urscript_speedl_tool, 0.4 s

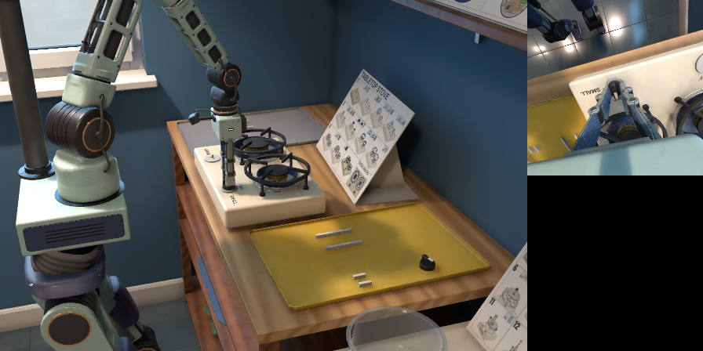R -101 727 1478, 0 100 1, -29 0 96, 22. Base. Camera 1667, 0 44 90, 100 1 0

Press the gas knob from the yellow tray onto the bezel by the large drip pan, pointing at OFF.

speedl(in_tool([-0.014, -0.015, -0.068, 0.01, 0.02, -0.04]), a=5)
rq_move(214)
set_base([0.000, 0.000, 0.000])
